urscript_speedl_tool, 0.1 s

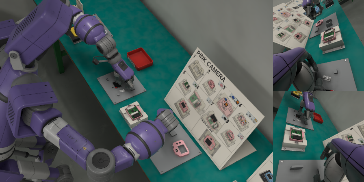R 106 1357 946, 0 100 1, 8 -1 100, 27, tips 16 18 106, 16 77 108, 6 43 74, -10 40 66. L -52 1406 1213, 0 100 0, -82 -1 57, 11, tips 18 -28 106, 18 -65 108, 6 -43 74, -10 -40 66. Base. Camera 1437, 0 76 64, 100 0 0

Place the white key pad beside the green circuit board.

speedl(in_tool([0.000, 0.000, 0.000, 0.00, 0.00, 0.00]), a=5) # right
rq_move(182) # right
set_thumb([0.000, 0.000, 0.000]) # right
set_index([0.000, 0.000, 0.000]) # right
set_middle([0.000, 0.000, 0.000]) # right
set_ring([0.000, 0.000, 0.000]) # right
speedl(in_tool([0.000, 0.011, 0.001, 0.00, 0.00, -0.68]), a=5) # left
rq_move(226) # left
set_thumb([0.000, 0.000, 0.000]) # left
set_index([0.000, 0.000, 0.000]) # left
set_middle([0.000, 0.000, 0.000]) # left
set_ring([0.000, 0.000, 0.000]) # left
set_base([0.000, 0.000, 0.00])
